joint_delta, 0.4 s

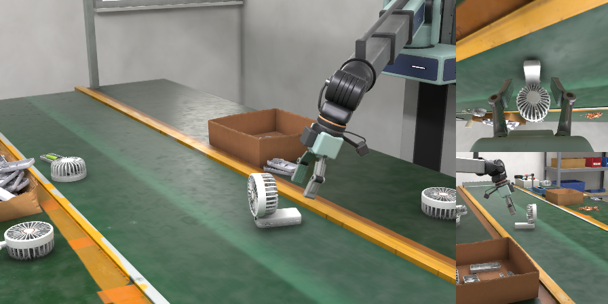R joints -34 83 224 219 -20 -75 57, 861 462 87, 31 -19 -93, 33 94 -8, 69. Torso joints 669. Camera 1655 1448 558, -50 -82 -30, -85 52 -1

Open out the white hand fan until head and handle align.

R512468508508496532500500
